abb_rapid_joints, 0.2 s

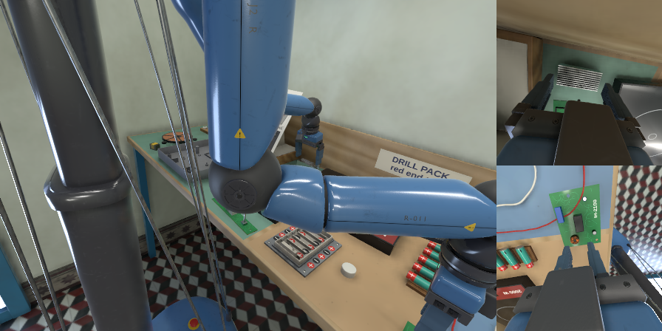R joints 34 -6 102 0 -97 38, 347 -394 921, 0 1 -100, -95 -30 0, 32. L joints 3 26 56 -3 -71 12, 627 255 904, 20 6 -98, 26 -97 0, 94. Torso joints 845. Base. Camera -49 -468 1295, 43 80 -43, 90 -44 7
T_ROB_R: MoveAbsJ [33.9,-5.5,102.2,0.2,-96.9,38.4], vmax, fine, tool0;
T_ROB_R: g_MoveTo 32.0;
T_ROB_L: MoveAbsJ [3.1,26.2,56.4,-2.7,-71.2,12.3], vmax, fine, tool0;
T_ROB_L: g_MoveTo 94.0;
Set_torso [845.0];
Set_base [0.0,0.0,0.0];

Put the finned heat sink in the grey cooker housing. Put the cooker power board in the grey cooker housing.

T_ROB_R: MoveAbsJ [37.0,-2.8,99.1,0.2,-96.5,36.2], vmax, fine, tool0;
T_ROB_L: MoveAbsJ [3.3,28.3,49.5,-2.8,-66.3,12.4], vmax, fine, tool0;
